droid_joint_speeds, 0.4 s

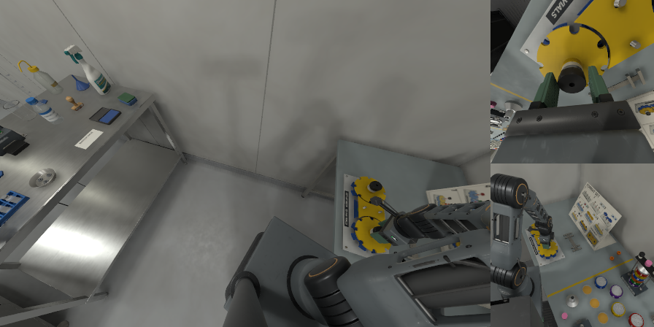R joints 29 22 131 0 27 -103, 351 -161 957, -1 1 -100, 96 -28 -1, 51. Torso joints 588. Base. Camera -3 204 1600, 43 28 -86, 55 -84 0

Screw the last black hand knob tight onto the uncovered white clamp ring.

[0.00, -0.01, 0.00, 0.01, 0.00, -2.19, 0.67, 0.000, 0.000, 0.000, 0.000]
